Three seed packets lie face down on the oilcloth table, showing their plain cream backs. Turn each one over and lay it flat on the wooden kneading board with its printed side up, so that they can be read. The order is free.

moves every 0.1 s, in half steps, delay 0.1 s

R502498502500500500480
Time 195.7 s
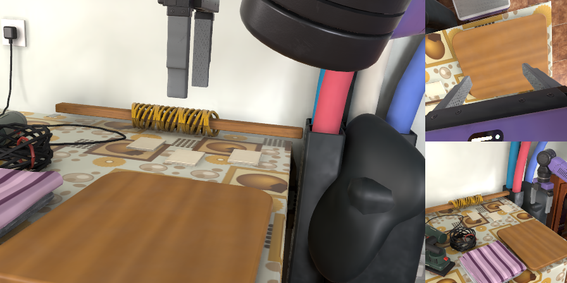C515 R492522393500600500480500402110e517490321

R506500513500496498500e496490503
R514504532502492496500e489486511
R526512564507482491500e479488522
R538522596512470483500e466498542
R544526612515462478500e464498548
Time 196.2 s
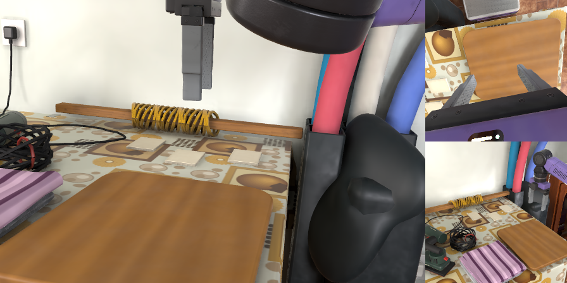C515 R497525406507600505494506400090e513488326

R546528615517458474500e470498543
R543528608517456474500e480522534
R541530604519454474500e485546536
R538530599519454474500e492558531
R535530593519454474500e500572528
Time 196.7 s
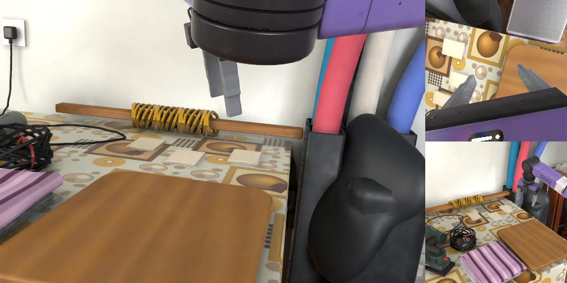C515 R507533433522594524533516407090e507492335

R533532589519454474500e511588526
R531532587519454474500
R528532582519454474500
R526536578519454474500
R523538573519454474500
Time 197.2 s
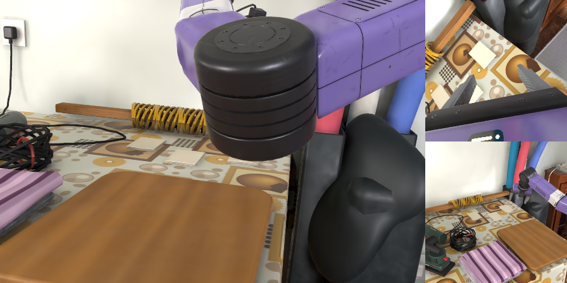C515 R515542456528582550572517433090e509512342

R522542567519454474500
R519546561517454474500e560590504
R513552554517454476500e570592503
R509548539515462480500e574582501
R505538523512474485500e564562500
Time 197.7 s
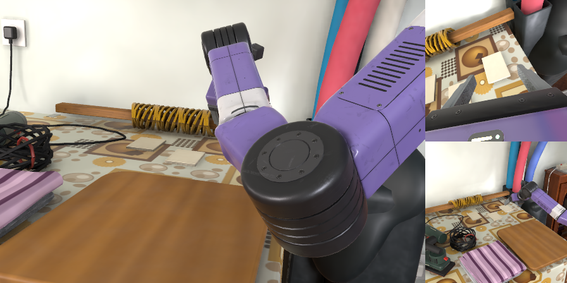C515 R519555472520566573595504470090e523536345

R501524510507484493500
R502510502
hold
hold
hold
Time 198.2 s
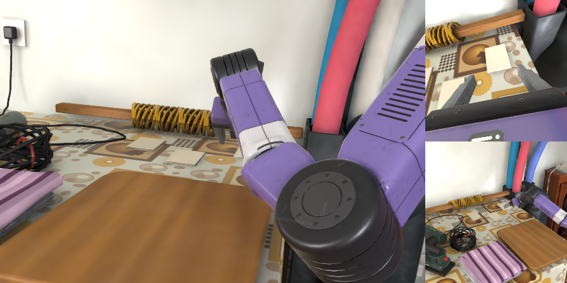C515 R520560474516562577598500480090e533545345

R500498500
R502498502
R504498513
R511500528
R520504547
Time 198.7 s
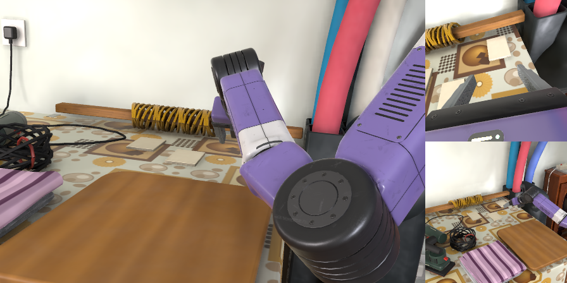C515 R521560477516562577598500480090e532546347

R525506556
R522506547e489508539
R514506530e493504523
R506504515
hold
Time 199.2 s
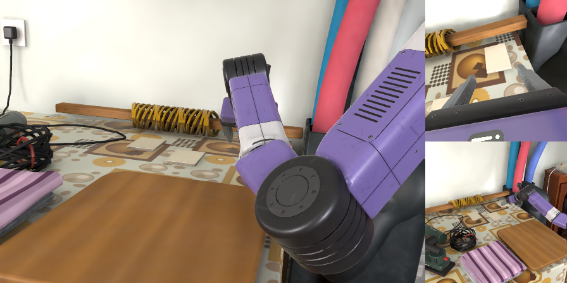C515 R525562487516562577598500480090e529548356

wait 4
R502496500
hold
hold
R502498502
R506502515
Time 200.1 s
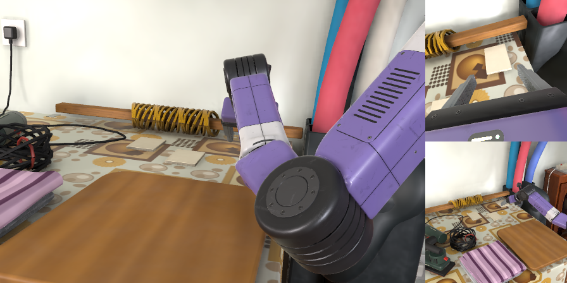C515 R525562488516562577598500480090e529548356

R512510530500500500495
R517518540e511522542
R515524542e524532547
R512526532500502500500e524528535
R508524517e516516516
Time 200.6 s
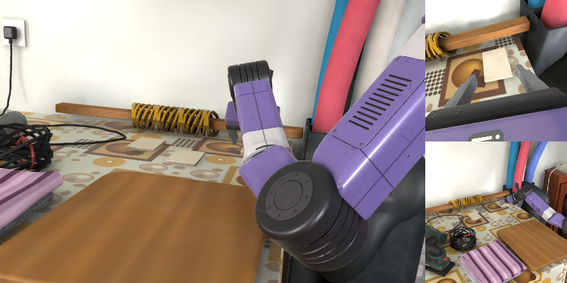C515 R528566496516562577598500479085e532552364

R503516506e510508503
R500512502e506504499
hold
hold
hold
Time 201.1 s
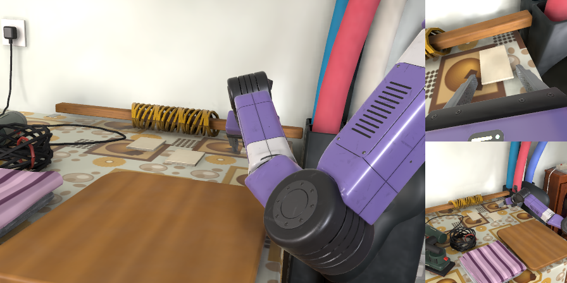C515 R529570498517562577598500479085e534555366

R502498500500500500492
hold
hold
hold
R500498500500500500489
hold
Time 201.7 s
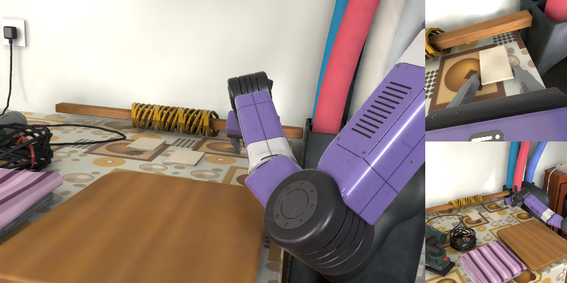C515 R529570498517562577598500479077e534555366

hold
hold
R502488500
R502468500
R502452500e498504518
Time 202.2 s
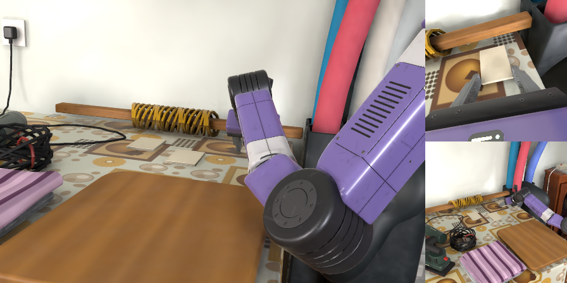C515 R529567498517562577598500479068e533554367

R500444500e499504522
R502456500
R500478500
hold
hold
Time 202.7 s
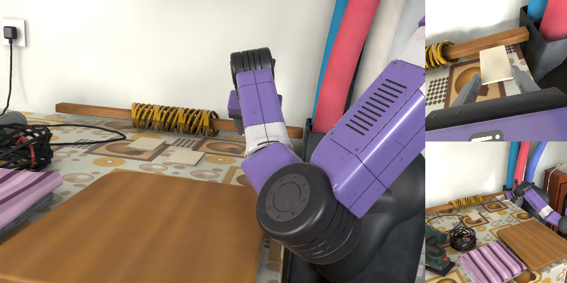C515 R529559498517562577598500479068e532554370

hold
R501480494503506508500
R500460484505514521500
R495448459509532543500e463462461
R494446435512548564500e462450433
R492452418517554575500e477448408
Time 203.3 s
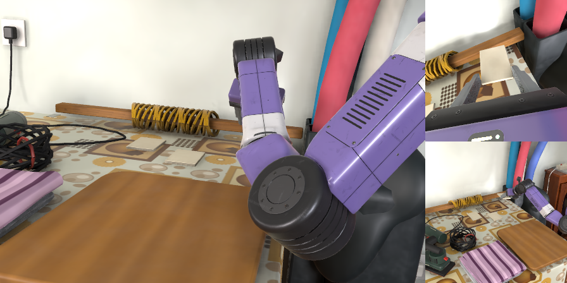C515 R528551492515562577590524463068e526547362

R491462410516558579500e493448394
R488472402516558579500e512448387
R486478400517558577500
R486482402515556572500
R486486405513552570500
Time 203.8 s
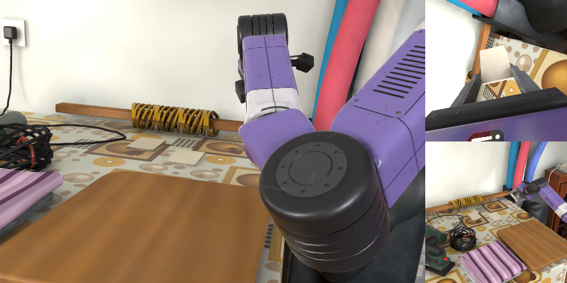C515 R525543469512560579531574440068e528536338

R485492409514550566500e555444402
R483494411514548564500e562448411
R481496413512546562500
R482498415513544560500
R480498417513544560500e568482454
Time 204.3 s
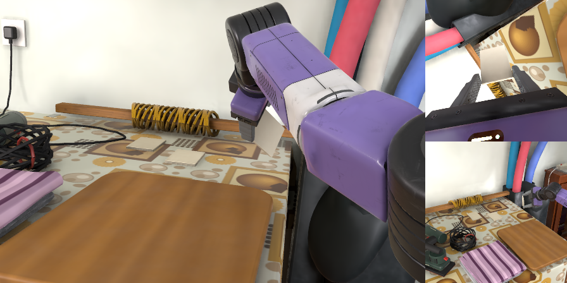C515 R521541444512557581455576453068e545525313

R480502415512546562500e565488464
R479504413512548564500
R479506411512548564500
R477510410512548564500
R478514417513544560500
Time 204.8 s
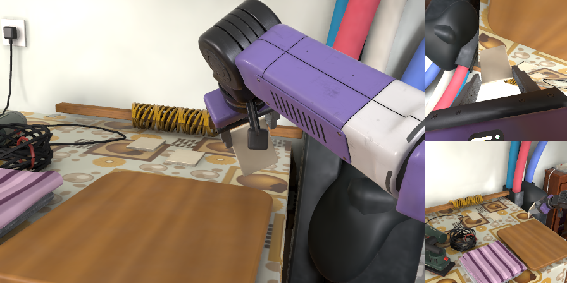C515 R516542420514555582408537491068e564525305

R482518431510534548500
R487520446504524533500e518506500
R490524452494514517500
R490524454483504508500
R491522459469500506500
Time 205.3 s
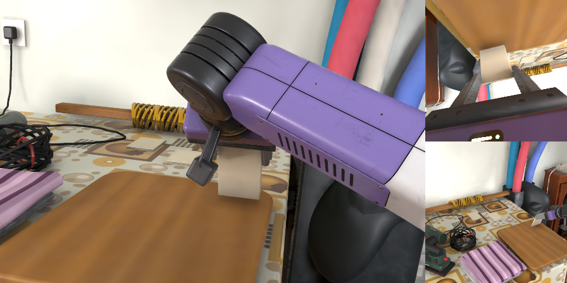C515 R511548400516557580402500520069e572527304

R491524461457500509500
R492528465450500510500
R494530471450500510500e459432477
R495532473452500510500e454434484
R497532475452500510500
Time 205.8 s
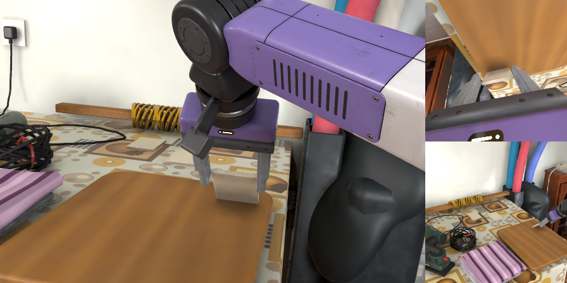C515 R509555390510585552402500520069e563510298

R497534479452500510500
R496534483452500510500
R498534488453500508497
R499530494459500509500
R500520498471500506500
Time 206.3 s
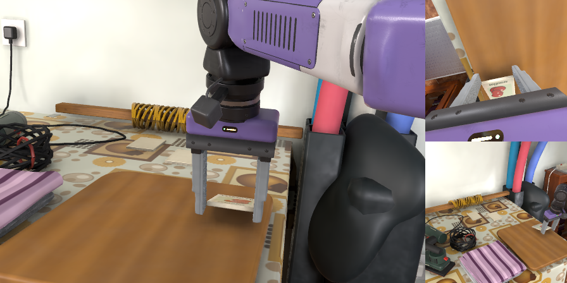C515 R508564385504599515402500520069e548501301

R502512500481500504513
hold
hold
hold
R500498500
hold
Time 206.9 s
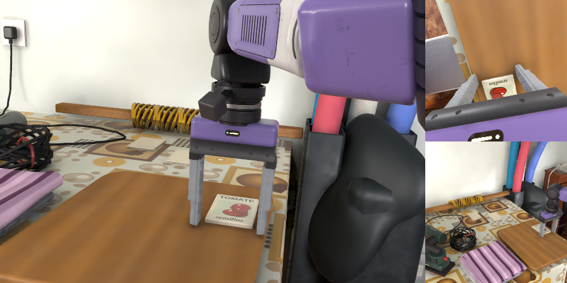C515 R508567385500600500402500519082e539499305

hold
R499476506
R498454516498494498508
R493442541496464483500e432472544
R489440569494432467500e404476571
R487450589491416459500e403488583
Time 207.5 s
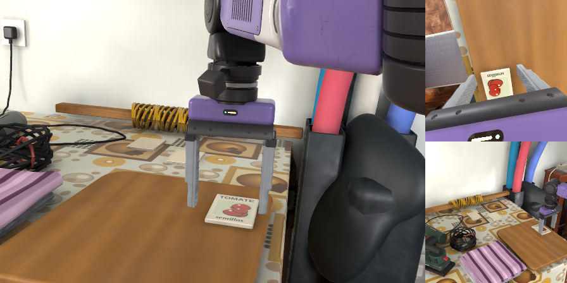C515 R507559389505600499400505508090e532495309

R486464597491412457500e417496586
R483474601491410457500
R481482602491410459500
R479488602491410459500
R479492602491410457500e476524545
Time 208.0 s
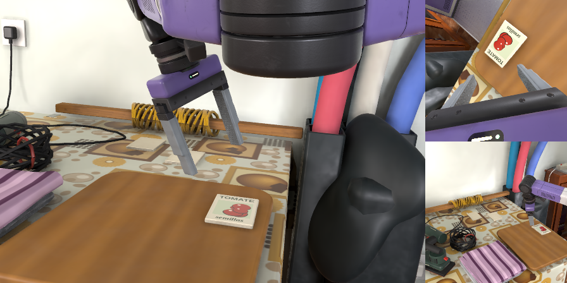C515 R502550414541591512436538433090e511495330

R477498604493410459500e486526534
R475502602491410459500e493532527
R473508599491410459500e502538516
R472512597493410459500e507538507
R470516593493410461500e512536500
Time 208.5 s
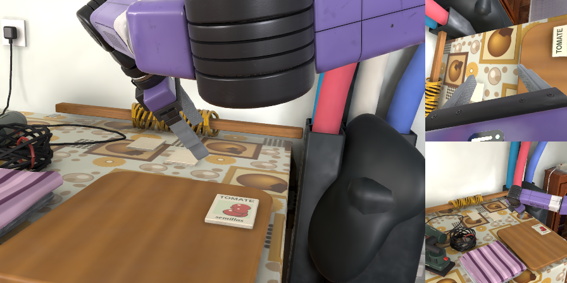C515 R494551445550572549532537413090e507504341

R469522587493408461500e515534494
R470530579493410461500e518528488
R474534565493414461500e514516488
R483532542496432471500
R492526519498454482500
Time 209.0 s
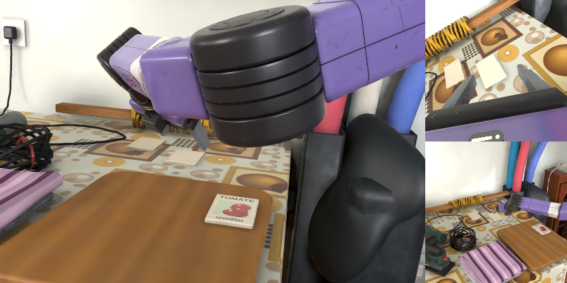C515 R486559466524562575594506465090e510510339

R497514506499476492500
hold
hold
hold
R502512512
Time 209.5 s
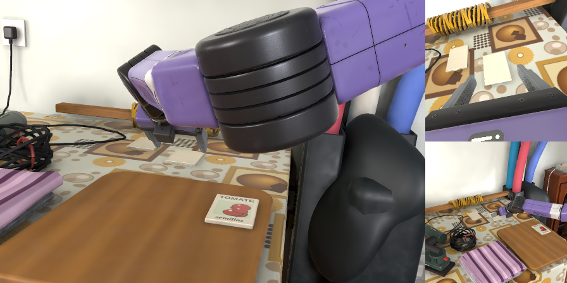C515 R485561467516562577598500480090e511510338

R505526523500500500495
R505532523
R504530513
R501524504
R502516502
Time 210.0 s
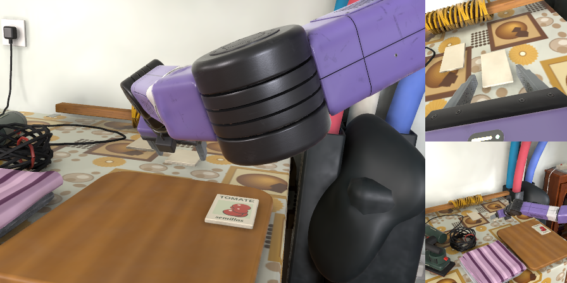C515 R486569471516561577598500480085e511515342

hold
R500500500
hold
R500498500500500500492
hold
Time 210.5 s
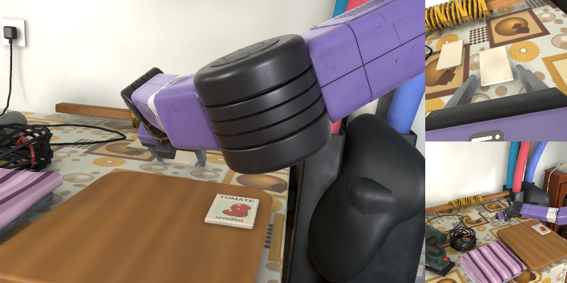C515 R486571471516561577598500480085e511516342

hold
hold
R502498500500500500489
hold
hold
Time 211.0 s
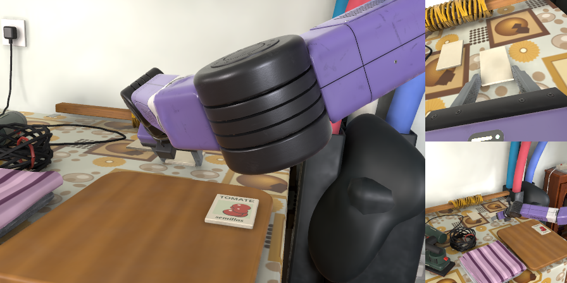C515 R486571471516561577598500480068e511516342

hold
R500486500
R500468500e491474495
R502452500e487464492
R504444500
R502454500
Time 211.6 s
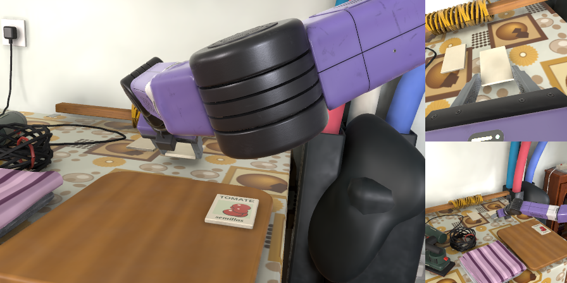C515 R486565471516562577598500480068e509511341

hold
hold
hold
hold
R502478496501506508500
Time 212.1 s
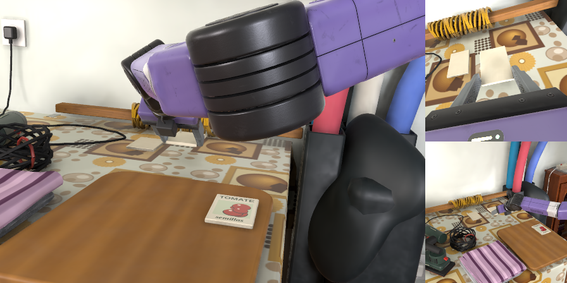C515 R486559471516561577598500480068e508508341

R503460490503516521500
R505448476509532543500
R509446461514546564500e523492459
R510452449517554575500e532500452
R511462443517556577500e540512451
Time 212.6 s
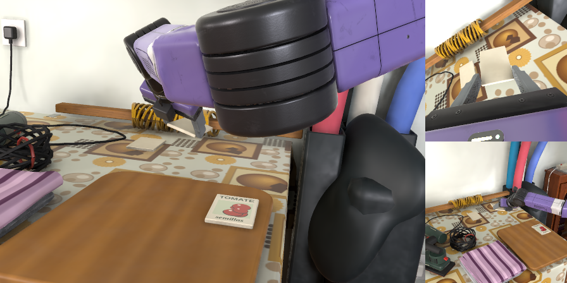C515 R487550466514561578586531460068e511506335

R509470441517556575500
R508476438515556574500
R506482436515556576500
R504486434517556577500e553530462
R505490432517556577500
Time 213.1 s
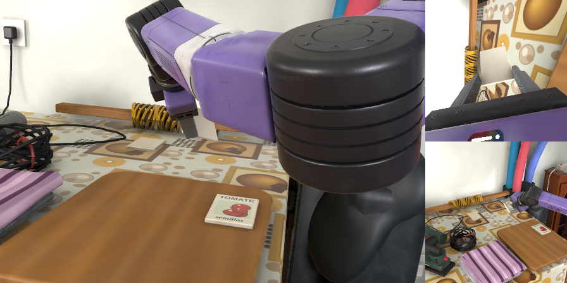C515 R489542447511559580507580440068e527514320

R503492432515556576500
R501496432515556576500
R499500431515558576500e546532486
R497502431515558576500e542528489
R497504431515556576500e539528493
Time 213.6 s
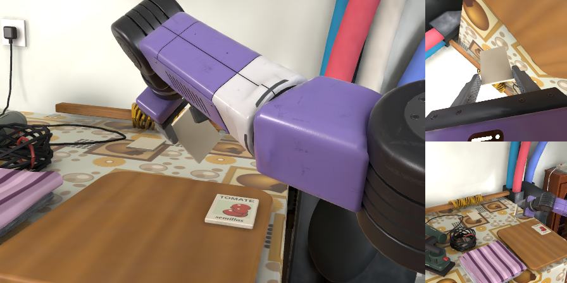C515 R489541428513556582427561470068e542524315

R497510431515554574500e537530497
R494514433513552570500e530526500
R493520441511542556500e522520501
R494522449507530541500
R494524453495518524500
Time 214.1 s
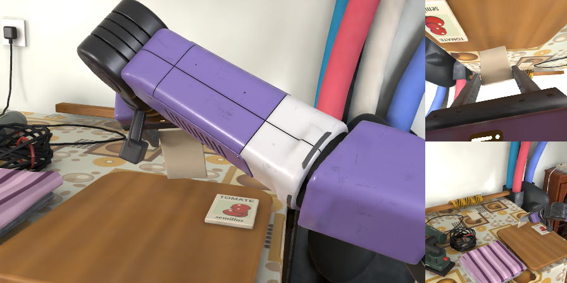C515 R488545410516554583401506515068e550530314

R493522457483506510500
R491522459469500506500
R493524461459500509497
R494526467452500510500e471434476
R496530471450500510500e466432482
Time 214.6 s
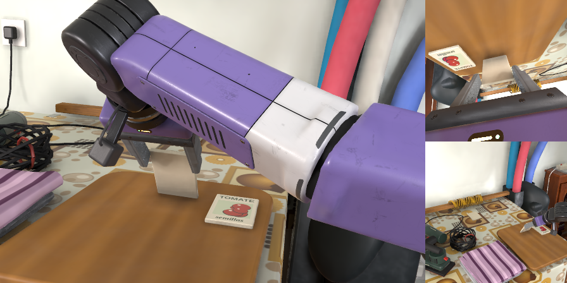C515 R485551398513573567402500519069e546520309

R497532475452500510500e465440492
R497534477452500510500
R496534481452500510500
R498534486452500510500
R500532488455500508500
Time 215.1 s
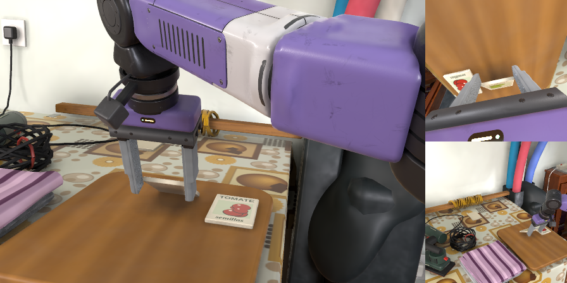C515 R484560391507594533402500520069e538508309

R499530492459500509500
R500522496469500508500
R500514498479500505513
R500506500
R502500502496500500500
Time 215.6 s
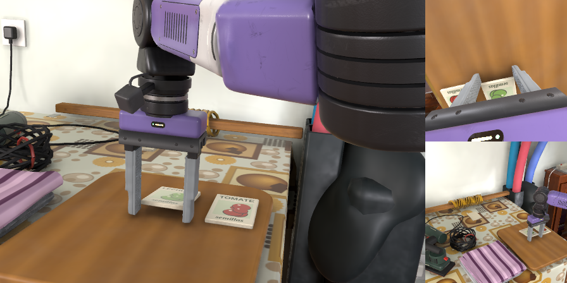C515 R484567389500600501402500520082e526501315

hold
hold
hold
R499480506e494484499
R498460516500494498508
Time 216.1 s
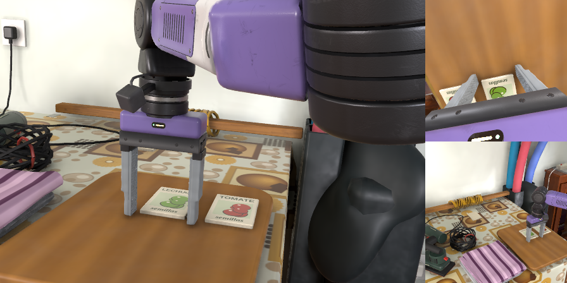C515 R484567389500600500402500519082e526501316

R495444544498470486500
R489440573493442473500e420464577
R486450593492428465500e412444594
R485462603493422463500e423458599
R482472609493420461500
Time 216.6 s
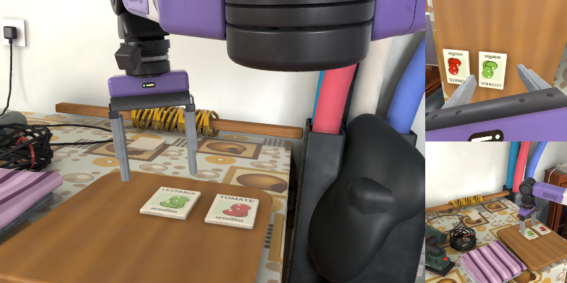C515 R481555403517598500403517483090e511491329

R482480611493420461500
R482486611493420463500
R480490612493420463500e472514581
R478494612493420463500e479514572
R476498612493418463500e486522563
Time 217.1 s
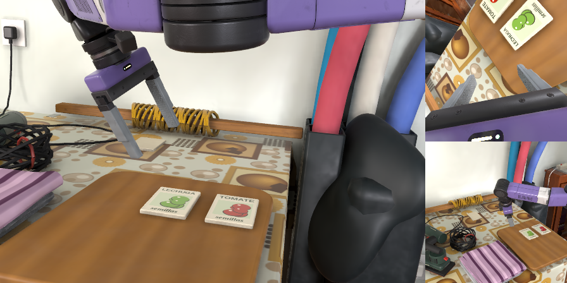C515 R475550436548585521460543419090e497493359

R474502610493418463500e494532552
R472504607492420465500e498540544
R473508605492420465500e504542531
R473510603492418465500e506536519
R471516599493418463500e509532507
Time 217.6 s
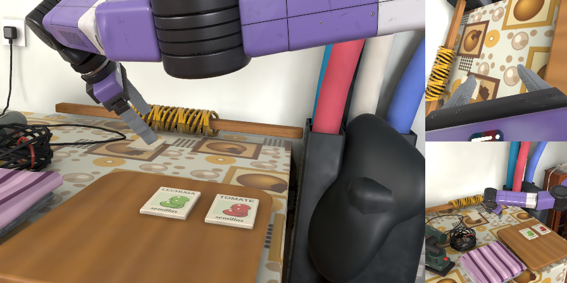C515 R468551463550571550534537413090e496500370

R470522593494418465500e508532499
R472528581494418465500e512534487
R473532567494422467500e510526485
R482530544495440473500
R491524521498460484500
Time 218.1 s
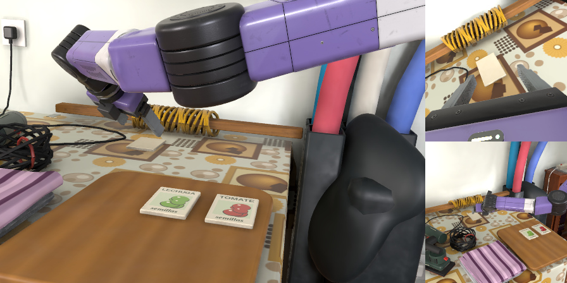C515 R460559488523562575594505467090e498509371

R495512505499478494500
R500502500
hold
hold
R502512512
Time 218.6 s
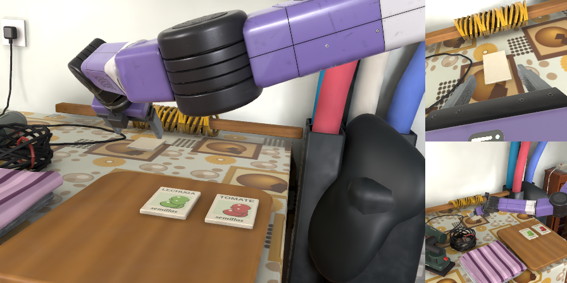C515 R459561490516562577598500480090e499509369

R505526525500500500495
R507532523
R502530512
R503524506
R502516502
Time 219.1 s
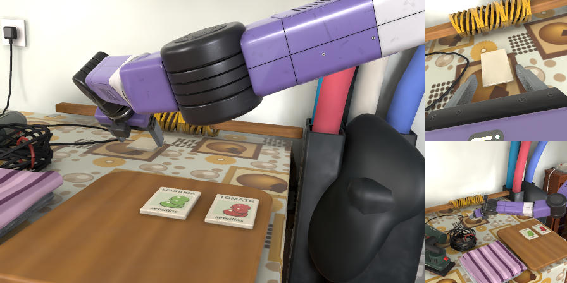C515 R460568494516562577598500480085e500513374

hold
hold
R502498500500502500500
R502498500500502500492
hold
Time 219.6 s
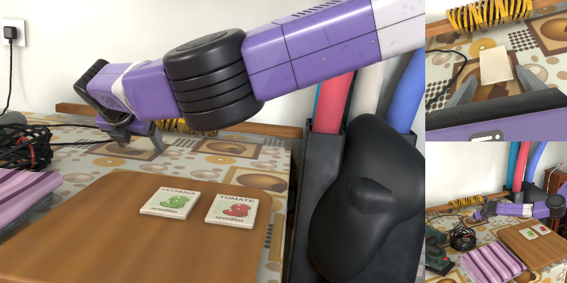C515 R460571494516562577598500479085e500515375

hold
hold
R502498500500500500489
hold
hold
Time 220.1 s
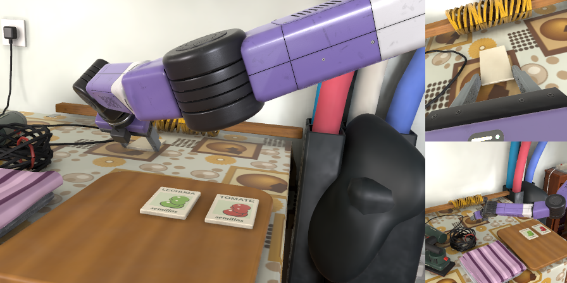C515 R460571494516562577598500479069e500515375

hold
R502486500
R502468500e491478493
R500450500
R500444500
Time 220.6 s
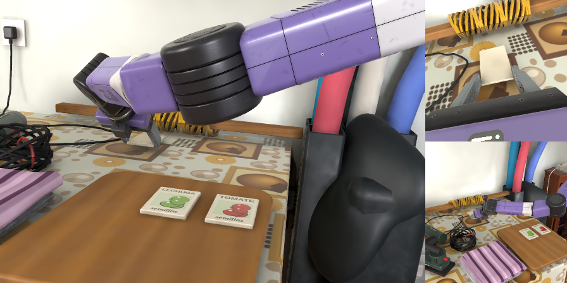C515 R460565494516562577598500479069e499511374

R500454500
R500476500
hold
hold
R502498500
R502488498501504504500
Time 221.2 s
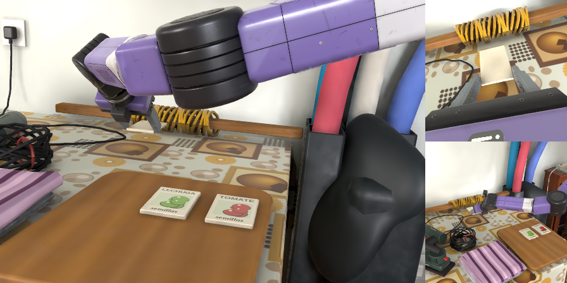C515 R460559494517562577598500479069e498508373

R503470492502510512500
R505454476506522531500
R509446457511540556500e507486444
R512448439515552570500e515494429
R513456427517556575500e522506424
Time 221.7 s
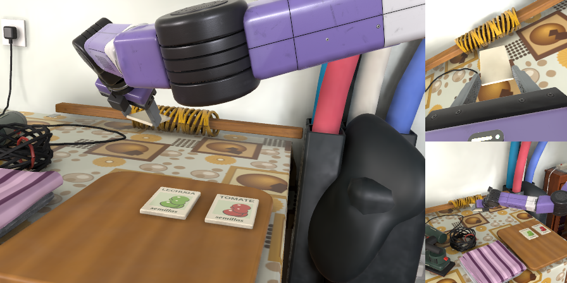C515 R461551489515562577590524463069e498506366

R512466421517556577500e530520425
R510474417517556577500e535526428
R509480414517558577500e538528434
R507484412517558577500e542530439
R507488410515558576500
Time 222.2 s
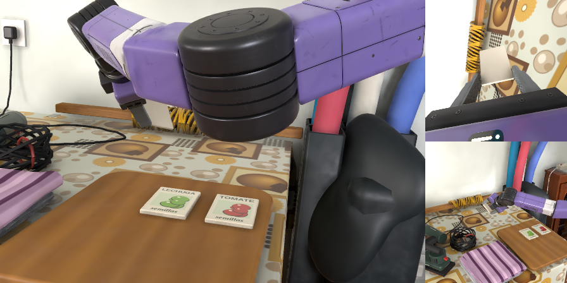C515 R463543467511560579523576439069e507511346

R505492410515558574500
R503494410517558575500
R502498407517556577500e545530461
R502502407517556577500e543526465
R500504407515558576500e538524472
